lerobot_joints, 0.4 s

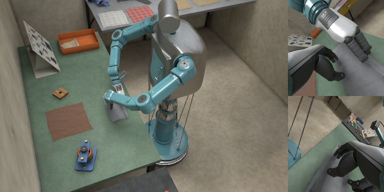R joints 60 28 -91 95 77 -42 -32, 368 -9 41, 0 0 -100, -5 100 0, 49, tips 15 15 124, 21 79 125, 4 79 125. L joints 70 20 -98 75 99 -38 -44, 453 5 46, 0 -1 -100, -5 100 -1, 50, tips 15 -14 124, 21 -79 125, 4 -79 125. Torso joints 393. Base. Camera 679 1272 1512, -24 -64 -73, -95 32 3
{"right_j1.pos": 60.3, "right_j2.pos": 28.1, "right_j3.pos": -91.5, "right_j4.pos": 94.5, "right_j5.pos": 77.5, "right_j6.pos": -42.4, "right_j7.pos": -32.2, "right_grip.pos": 51, "right_thumb_x.pos": 15.1, "right_thumb_y.pos": 14.7, "right_thumb_z.pos": 124.4, "right_index_x.pos": 21.0, "right_index_y.pos": 78.9, "right_index_z.pos": 125.1, "right_middle_x.pos": 4.0, "right_middle_y.pos": 79.1, "right_middle_z.pos": 125.1, "left_j1.pos": 70.0, "left_j2.pos": 20.3, "left_j3.pos": -98.4, "left_j4.pos": 74.7, "left_j5.pos": 98.7, "left_j6.pos": -37.7, "left_j7.pos": -44.4, "left_grip.pos": 52, "left_thumb_x.pos": 15.4, "left_thumb_y.pos": -14.3, "left_thumb_z.pos": 124.3, "left_index_x.pos": 21.2, "left_index_y.pos": -78.9, "left_index_z.pos": 125.2, "left_middle_x.pos": 4.1, "left_middle_y.pos": -79.1, "left_middle_z.pos": 125.5, "t1.pos": 393.1, "forward.pos": 0.0, "left.pos": 0.0, "turn_left.pos": 0.0}

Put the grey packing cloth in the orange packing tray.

{"right_j1.pos": 60.0, "right_j2.pos": 26.9, "right_j3.pos": -92.9, "right_j4.pos": 92.0, "right_j5.pos": 78.2, "right_j6.pos": -40.6, "right_j7.pos": -33.4, "right_grip.pos": 51, "right_thumb_x.pos": 15.1, "right_thumb_y.pos": 15.2, "right_thumb_z.pos": 124.3, "right_index_x.pos": 21.0, "right_index_y.pos": 78.2, "right_index_z.pos": 125.1, "right_middle_x.pos": 4.1, "right_middle_y.pos": 78.3, "right_middle_z.pos": 125.0, "left_j1.pos": 68.1, "left_j2.pos": 18.4, "left_j3.pos": -98.8, "left_j4.pos": 72.3, "left_j5.pos": 98.1, "left_j6.pos": -36.6, "left_j7.pos": -45.1, "left_grip.pos": 52, "left_thumb_x.pos": 15.4, "left_thumb_y.pos": -14.0, "left_thumb_z.pos": 124.3, "left_index_x.pos": 21.2, "left_index_y.pos": -78.3, "left_index_z.pos": 125.2, "left_middle_x.pos": 4.1, "left_middle_y.pos": -78.4, "left_middle_z.pos": 125.4, "t1.pos": 393.1, "forward.pos": 0.0, "left.pos": 0.0, "turn_left.pos": 0.0}
